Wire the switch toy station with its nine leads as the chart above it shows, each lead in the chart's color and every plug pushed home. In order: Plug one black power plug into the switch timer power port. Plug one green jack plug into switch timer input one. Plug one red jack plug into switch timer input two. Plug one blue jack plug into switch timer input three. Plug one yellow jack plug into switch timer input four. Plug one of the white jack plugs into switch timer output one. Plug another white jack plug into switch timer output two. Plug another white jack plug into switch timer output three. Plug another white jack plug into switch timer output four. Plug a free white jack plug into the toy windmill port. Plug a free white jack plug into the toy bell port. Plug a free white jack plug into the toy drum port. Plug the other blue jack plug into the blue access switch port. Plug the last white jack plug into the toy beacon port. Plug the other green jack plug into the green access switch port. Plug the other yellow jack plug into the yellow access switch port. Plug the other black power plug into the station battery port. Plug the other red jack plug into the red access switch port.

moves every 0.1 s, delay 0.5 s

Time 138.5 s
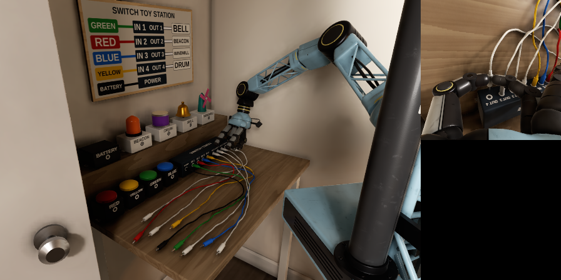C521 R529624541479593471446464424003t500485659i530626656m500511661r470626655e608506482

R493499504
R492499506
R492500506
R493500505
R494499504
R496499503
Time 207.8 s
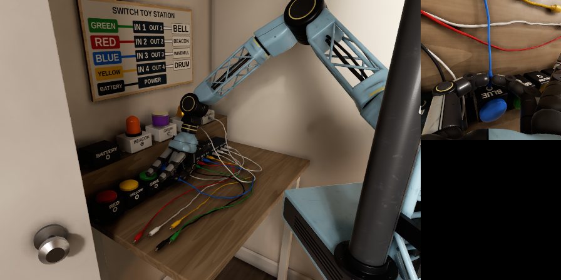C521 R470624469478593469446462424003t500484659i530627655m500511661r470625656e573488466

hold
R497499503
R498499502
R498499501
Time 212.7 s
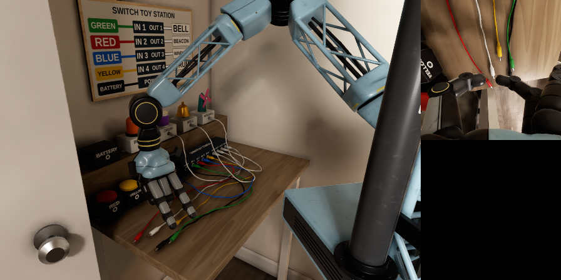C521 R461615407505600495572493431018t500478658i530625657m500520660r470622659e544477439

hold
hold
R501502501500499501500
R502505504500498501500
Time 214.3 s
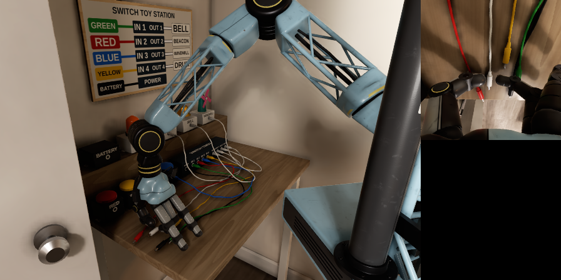C521 R462631406505600497584495445018t500478658i530625657m500520660r470622659e538484442

Rt500502500m500498500r500503497
Rt500505500m500495500
Rm500495500
Rt500504500m500495500r500503497
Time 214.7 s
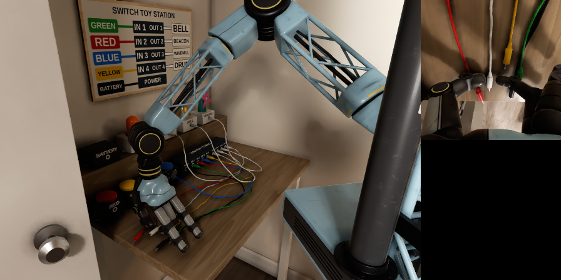C521 R462631406505600497584495445018t500478658i530625657m500520660r470622659e538484442

Rt500504500m500495500
Rm500495500
Rt500504500m500495500
Rt500502498m500494497r500503497
Rt500503498i500498501r500502498
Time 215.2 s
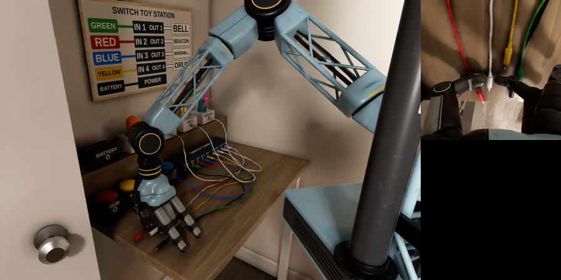C521 R462631406504600497584495445010t500482658i530625657m500515660r470622660e538484442

Rt500503498i500497502m500493497r500501499
Rt500504498i500497502m500493497r500501499
Ri500496504m500492496r500501499
Rt500505497i500496504
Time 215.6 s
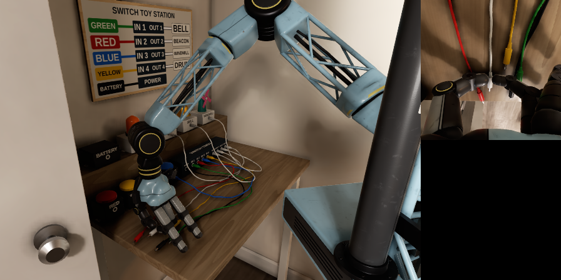C521 R462631406504600497584495445005t500484658i530625657m500512661r470621660e538484442

Rt500506497i500495504m500491495r500501499
Ri500499501
Ri500500499m500489494
R500499500t500507496i500499501
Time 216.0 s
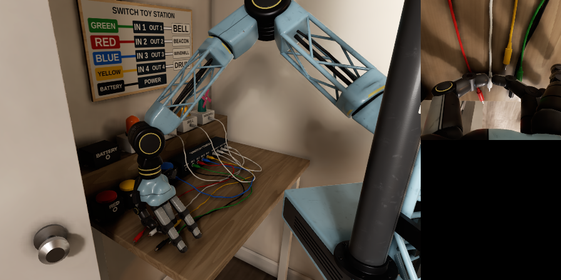C521 R462631406504600497584495445004t500484658i530621660m500511661r470619662e538484442

R500497500m500488493r500502498
R500492500t500508495i500496503m500487492
R501485500500502500500i500500499
R500475501499509499500
R500467503498515497500t500509495i500498501m500485491r500504497
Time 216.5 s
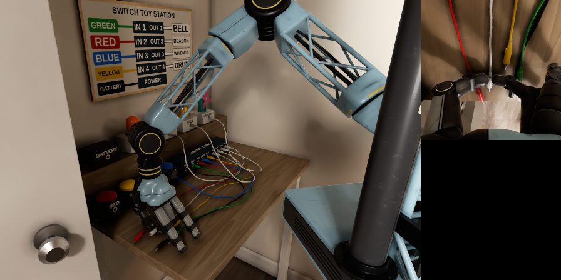C521 R462631406504600497584495445004t500484658i530617663m500511661r470616664e538484442

R499462511497518497500
R498460517497519497500t500510494i500496503m500484490
R498459523497520497500
R498460525497520497500t500511493i500498502m500483489r500500499
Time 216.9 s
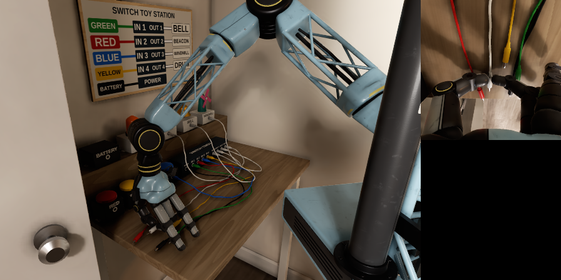C521 R462628406504600497583495445004t500484658i530614665m500511661r470614666e540482442

R497463527496520498500
R497467527496520498500t500512493i500497502m500481488
R497473528496520498500
R497478528496519498500t500513492m500480487r500504497
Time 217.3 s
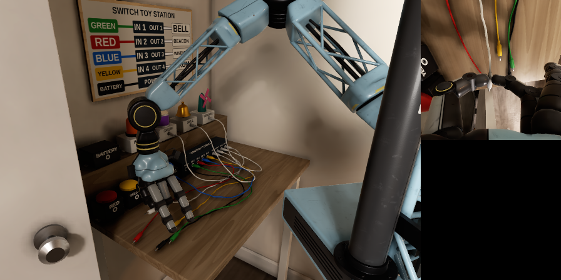C521 R462611411507599492565490425004t500484658i530613666m500511661r470616664e549474441

R497484529496519498500
R496487528496520499500t500514491i500499501m500479485r500504497
R496490528496520499500
R497492528496519500500i500498501m500477485
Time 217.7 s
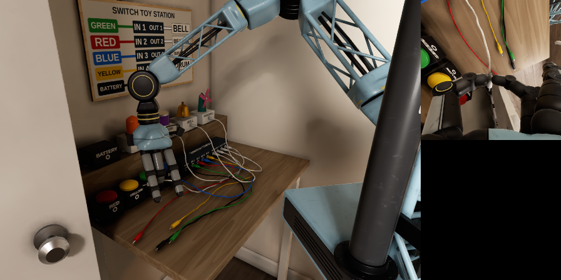C521 R461598420506599486544485411003t500484658i530611668m500511661r470612668e556470441

R497496529496519500500
R497498528497520500500t500515490i500498501m500476484r500502498
R496499528497520501500
R496499528496520501500t500516489i500498501m500475482r500502498
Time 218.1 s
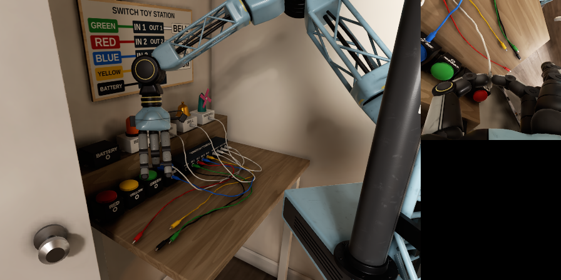C521 R459590433503598478513478403003t500484658i530609669m500511661r470612667e561470444

R497500529496519501500
R496500528497519502500t500517488i500498501m500474481
R495501529497520502500
R493502530497519502500t500518488i500498501m500473480r500505497
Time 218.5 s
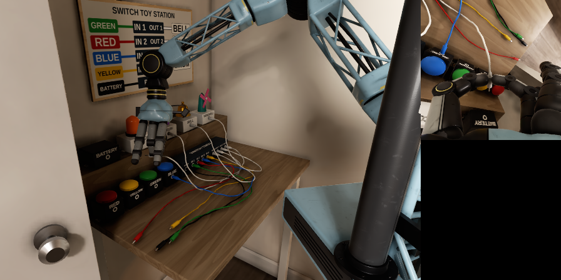C521 R458588444497596473486473405003t500484659i530607670m500511661r470611668e563471447

R489506528497515502500
R485509523498510502500t500519487i500498501m500471479r500504497
R487508515
R491506508t500520486i500498501m500470477r500499500
